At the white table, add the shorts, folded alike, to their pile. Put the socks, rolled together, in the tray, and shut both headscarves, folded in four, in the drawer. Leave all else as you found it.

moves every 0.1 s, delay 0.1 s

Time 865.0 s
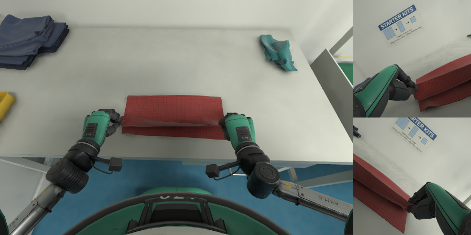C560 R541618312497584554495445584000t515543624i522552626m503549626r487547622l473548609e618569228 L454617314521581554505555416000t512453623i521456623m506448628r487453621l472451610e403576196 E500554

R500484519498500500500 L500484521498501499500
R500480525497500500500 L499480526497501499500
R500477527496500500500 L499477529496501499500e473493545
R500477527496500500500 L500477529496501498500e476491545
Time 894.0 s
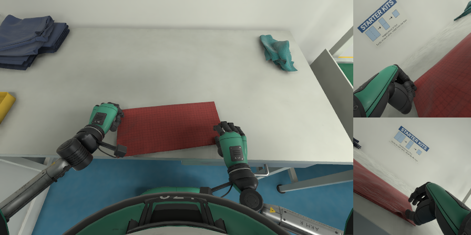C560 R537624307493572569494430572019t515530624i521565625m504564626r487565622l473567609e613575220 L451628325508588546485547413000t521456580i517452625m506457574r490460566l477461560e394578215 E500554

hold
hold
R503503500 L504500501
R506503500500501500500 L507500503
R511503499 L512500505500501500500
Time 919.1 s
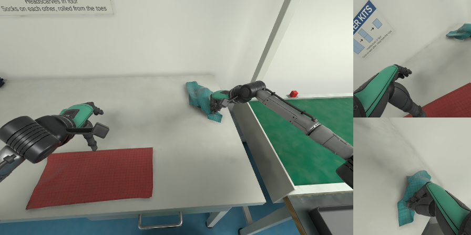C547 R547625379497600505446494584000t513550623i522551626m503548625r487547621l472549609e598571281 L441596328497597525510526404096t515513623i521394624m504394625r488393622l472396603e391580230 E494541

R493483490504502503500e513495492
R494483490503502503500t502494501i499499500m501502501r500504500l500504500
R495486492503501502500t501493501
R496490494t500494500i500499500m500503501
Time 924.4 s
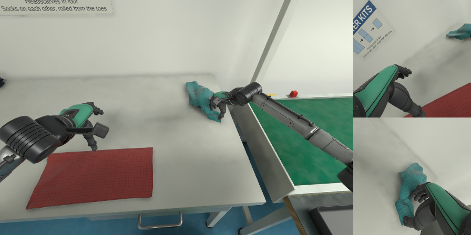C547 R549627379498600505470495595051t515513624i521580625m504580626r487581622l472583610e598573280 L441596328497597525510526404096t515513623i521394624m504394625r488393622l472396603e391580230 E494541

R499508499
R500504500
R501504500
hold
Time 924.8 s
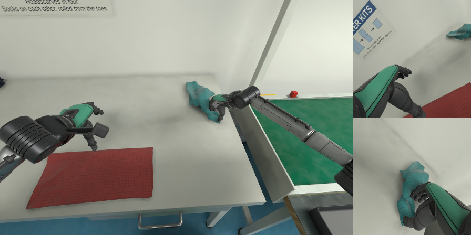C547 R548630379498600505470494595052t515513624i521580625m504580626r487581622l472583610e597574280 L441596328497597526510526404096t515513623i521394624m504394625r488393622l472396603e391581231 E494541

hold
R501504498t500506500i500495500m500495500r500495500l500496500
R501504497
R501504497i500495500m500494500r500495500
R501504498501500500500t500505500i500495500m500494500r500495500l500496500
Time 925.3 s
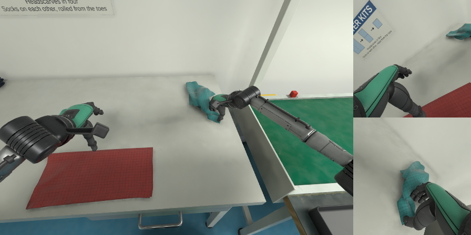C547 R549630379498600505470495595046t515515624i521577625m504576626r487577622l472580610e598574280 L441596328497597526510526404096t515513623i521394624m504394625r488393622l472396603e391581231 E494541

Ri500495500m500494500r500495500
R501504499502500500500t500504500i500495500m500494500r500495500l500496500
Rt500504500i500495500m500494500r500495500l500496500
R500504499502500501500t500504500i500495500m500494500r500495500l500496500
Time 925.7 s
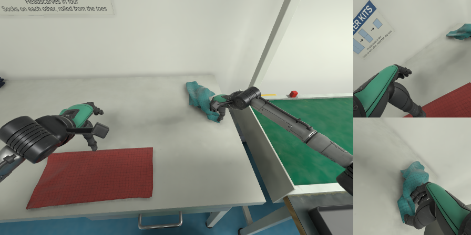C547 R549630378498600506470493595037t515518624i521571625m504569626r487571622l472576610e598574279 L441596328497597526510526404096t515513623i521394624m504394625r488393622l472396603e391581231 E494541

R500504500502500501500t500504500i500495500m500494500r500495500l501496500
R500504500503500501500t501505500i500495500m500494500r500495500l501495500
R501505500i500495500m500494499r500494500l500495500
R501505499502500501500t501505500i500495500m500494499r500494500l500495500
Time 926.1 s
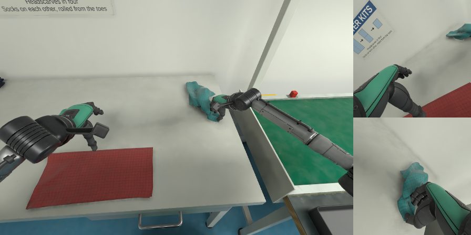C547 R549629378497600509470491595027t514522624i521565625m504562626r487565622l473571610e599574278 L441596328497597526510526404096t515513623i521394624m504394625r488393622l472396603e391581231 E494541

R501505499502500501500t501504500i500495500m500494500r500494500l500495500
R501505499502500501500t500504500i500495500m500495500r500494500l500494500
R501505500502500500500t500504500i500495500m500495500r500494500l500494500
R501505500502500500500t500504501i500495500m500494500r500494500l500494500
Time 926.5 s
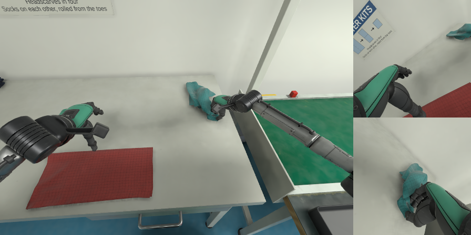C547 R549629378496599512470488595015t515527624i521559626m504555626r487558622l472564610e600575277 L441596328497597526510526404096t515513623i521394624m504394625r488393622l472396603e391581231 E494541

Rt500504501i500494500r500494500l500494500
Rt500504501i500494500m500494500r500494500l500494500
Rt500505500i500494499r500495499l500494500
Rt500506500i500493498l500494500
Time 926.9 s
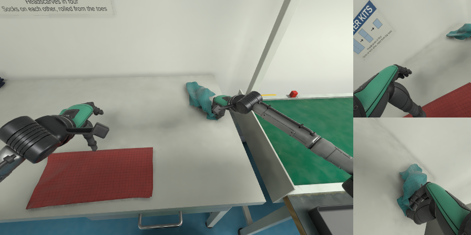C547 R549629378496599513470486594004t515532624i521553626m504549626r487550622l472556610e600575276 L441596328497597526510526404096t515513623i521394624m504394625r488393622l472396603e391581231 E494541

Rt500507500l500494499
Rt501509498m501496498r500499500
Rt503522492i498488495m501492495
Rt504533485i497481492m502489493
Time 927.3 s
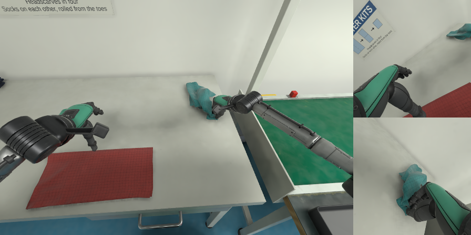C547 R549629378496599513470486594001t514534625i522551626m503550627r487547621l472549609e600575276 L441596328497597526510526404096t515513623i521394624m504394625r488393622l472396603e391581231 E494541

Rt505535483i497480491m502488493
hold
R500505499
Ri497481491
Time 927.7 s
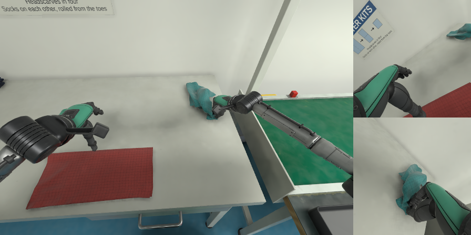C547 R549629379496599514470486594000t514535625i522549625m503550627r487547621l472549609e600575276 L441596328497597526510526404096t515513623i521394624m504394625r488393622l472396603e391581231 E494541

hold
R500503499
R499497499
R498487499
R495474498501500501500
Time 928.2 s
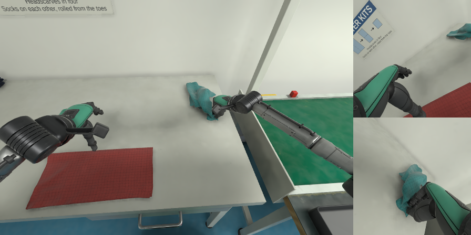C547 R548629378496599513470486594000t514536625i521549625m501550627r487547621l472549609e600575276 L441596328497597525510526404096t515513623i521394624m504394625r488393622l472396603e391580230 E494541

R492463498503499501500
R488459496504499502500
R486459496506498502500
R484462495507498503500e507492499
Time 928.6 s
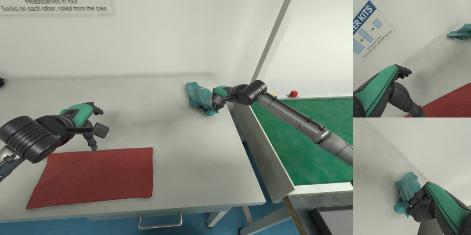C547 R545614377494598517470482593000t515536625i521549625m501550627r487547621l472549609e602572276 L441596328497597526510526404096t515513623i521394624m504394625r488393622l472396603e391580230 E494541

R484462495507498503500
R484461495507498503500
R484462495507498502500
R487469496506498502500
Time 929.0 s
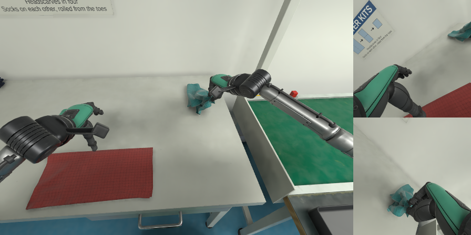C547 R538599376490596527468471590000t515536625i521550625m501550627r487547621l472549609e605570276 L441596328497597525510526404096t515513623i521394624m504394625r488393622l472396603e391580230 E494541

R490477498504499502500
R495488499502499501500
hold
hold
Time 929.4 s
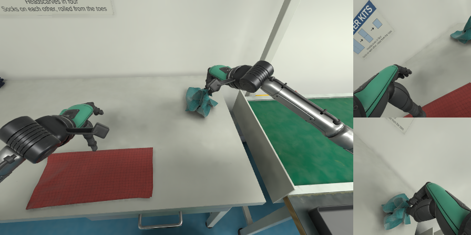C547 R534591375488594532467466588000t515536625i521550625m501550627r487547621l472549609e605569276 L441596328497597525510526404096t515513623i521394624m504394625r488393622l472396603e391581230 E494541

hold
hold
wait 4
R496491499502500501500
R491481498504500502500
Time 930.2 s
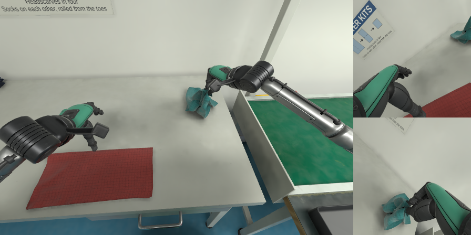C547 R535591375488594532467466588000t515536625i521550625m501550627r487547621l472549609e605569276 L441596328497597525510526404096t515513623i521394624m504394625r488393622l472396603e391581230 E494541

R484469496506499502500
R480462495507498503500
R477457494508498503500
R477457494508498503500
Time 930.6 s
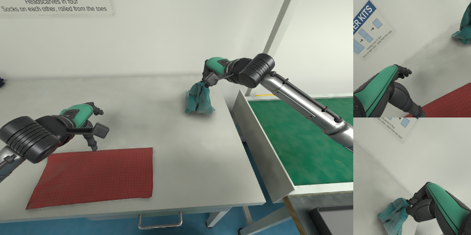C547 R529581374485591538467459585000t515536625i521550625m501550627r487547621l472549609e604569278 L441596328497597525510526404096t515513623i521394624m504394625r488393622l472396603e391581230 E494541

R478457494508498503500e492495512
R478457495508498504500e491494513
R478457495508498504500
R479457495508498504500
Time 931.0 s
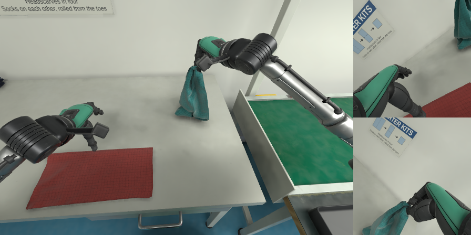C547 R520563372480586548467448579000t515536625i521550626m501549627r487547621l472549609e601567282 L441596328497597525510526404096t515513623i521394624m504394625r488393622l472396603e391580230 E494541

R482455495508498504500
R485454495508498504500
R488454495509498504500
R488456495509498504500
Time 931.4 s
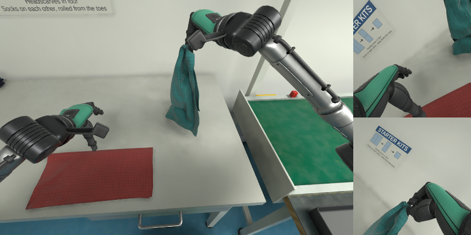C547 R512545370474579556468438572000t515536624i521550626m501549626r487547621l472549609e596565287 L441596328497597525510526404096t515513623i521394624m504394625r488393622l472396603e391580230 E494541

R490463496507499503500
R492472497505499502500
R496485499
R498495499501500501500
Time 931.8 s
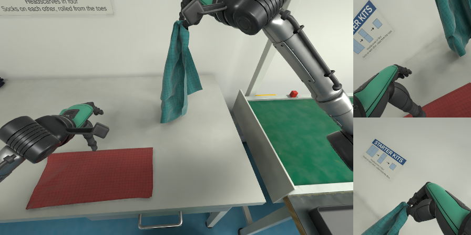C547 R508530369470572563469430565000t515537624i521550626m502549626r487547621l472549609e592562292 L441596328497597525510526404096t515513623i521394624m504394625r488393622l472396603e391580230 E494541

hold
hold
hold
hold
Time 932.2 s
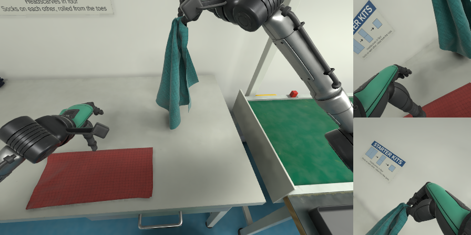C547 R507529369470571564470429564000t515537624i521550626m502549626r487547621l472549609e591562292 L441596328497597525510526404096t515513623i521394624m504394625r488393622l472396603e391580230 E494541

hold
hold
hold
hold
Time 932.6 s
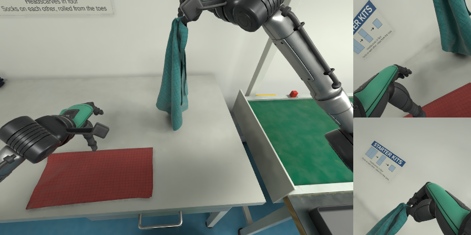C547 R507529369470571564470429564000t515537624i521550626m502549626r487547621l472549609e592562292 L441596328497597525510526404096t515513623i521394624m504394625r488393622l472396603e391580230 E494541

R500497500501501500500 L501498500500500497500t500497501i500503501m500503500r500503500l500502501
R499495500501503500500e498496503 L502497500500499493500t500492501i500508501m500508500r500508500l500506503
R497493499501505500500 L503495501500498488500t500489501i500511501m500512500r500511500l500510505
R496492499501507500500 L504494501501498484500t500489501i500512500m500512500r500511500l500511505
